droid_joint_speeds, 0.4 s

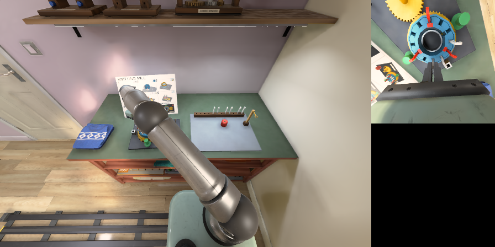R joints -51 56 -19 60 17 66 149, 541 450 115, 0 0 -100, -90 43 0, 4. Torso joints 517. Base. Head 0 50. Camera 9 150 724, 64 0 -77, 0 -100 0

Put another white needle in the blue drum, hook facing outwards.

[0.00, 0.00, 0.00, 0.00, 0.00, 0.00, 0.00, 0.83, 0.000, 0.000, 0.000, 0.000, 0.00, 0.00]
